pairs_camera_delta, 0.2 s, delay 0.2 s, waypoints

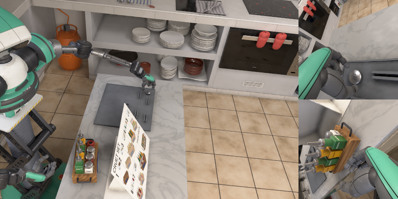R -454 280 1286, 30 -55 78, 56 76 33, 30, tips 15 24 125, 21 70 125, 4 69 125, -12 70 122, -28 72 109. L -7 -68 1888, -10 75 66, -89 23 -39, 29, tips 15 -16 124, 15 -77 125, 6 -44 74, -10 -40 66, -22 -39 60. Base. Camera 1232, 9 -75 -66

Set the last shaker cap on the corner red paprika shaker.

R: position x=+0 y=+0 z=+0 rotation rx=-0.5 ry=-0.5 rz=+0.0 grip=+1 thumb thumb_x=+0 thumb_y=+0 thumb_z=+0 middle middle_x=+0 middle_y=+0 middle_z=+0 ring ring_x=+0 ring_y=+0 ring_z=+0 little little_x=+0 little_y=-1 little_z=+0 | L: position x=-3 y=+15 z=+12 rotation rx=-0.1 ry=+0.0 rz=+0.0 grip=-1 thumb thumb_x=+0 thumb_y=-1 thumb_z=+0 middle middle_x=+0 middle_y=+1 middle_z=-1 ring ring_x=+0 ring_y=+0 ring_z=+0 little little_x=+0 little_y=-1 little_z=+0 | base forward=+0 left=+0 turn_left=+0.0
